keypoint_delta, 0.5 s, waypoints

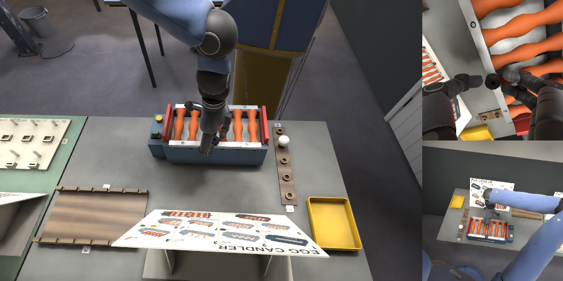R -1 615 407, 0 100 0, 42 0 91, 35, tips 0 -30 159, 15 28 160, -15 28 161. Base. Camera 1570, -2 83 56, 100 2 0

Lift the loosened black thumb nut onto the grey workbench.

R500501500465500538536500463t500500499i500500500m500500500 B500500500
